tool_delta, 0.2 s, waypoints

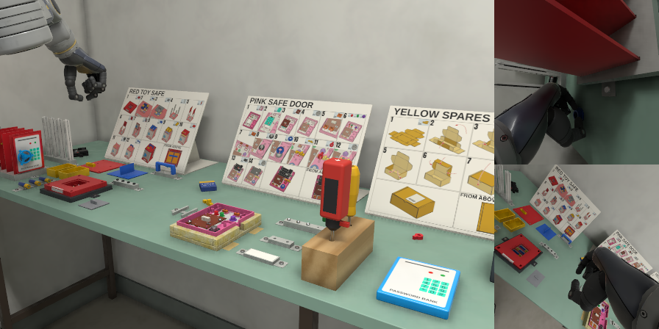R -402 135 1086, 0 100 0, 44 0 90, 4, tips 18 33 106, 18 61 108, 6 44 74, -10 40 66, -21 39 59. L -879 424 1614, -9 88 47, -99 -4 -12, 8, tips 17 -29 107, 18 -60 109, 7 -44 74, -10 -40 66, -21 -39 60. Base. Camera 428, 0 27 96, 100 1 0

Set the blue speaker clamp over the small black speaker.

R500500500500500500501t500499500i500500500m500500500r500501500l500500500 L500500501500500500497t501497497i501503496m500500498r500500498l500499498 B500500500
